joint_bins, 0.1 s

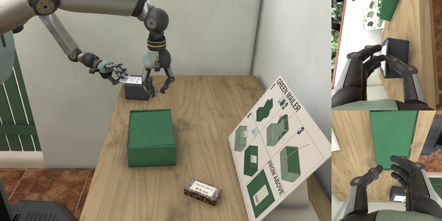R joints 119 -15 -140 51 -57 57 -28, 651 29 1000, 0 1 -100, -99 -14 0, 17, tips 0 -18 145, 23 17 147, 0 17 147, -23 17 147. L joints 81 96 -142 102 41 34 77, 451 428 858, 78 -60 -17, -20 2 -98, 0, tips 0 4 142, 23 -20 147, 0 -10 144, -23 -20 146. Torso joints 676. Base. Camera 717 -919 1465, -3 87 -50, 100 4 0

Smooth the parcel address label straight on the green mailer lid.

128 128 128 128 128 128 128 36 128 128 128 128 128 128 128 128 128 128 128 128 128 128 129 128 127 128 128 0 128 127 127 128 128 128 128 128 128 128 128 128 128 128 128 128
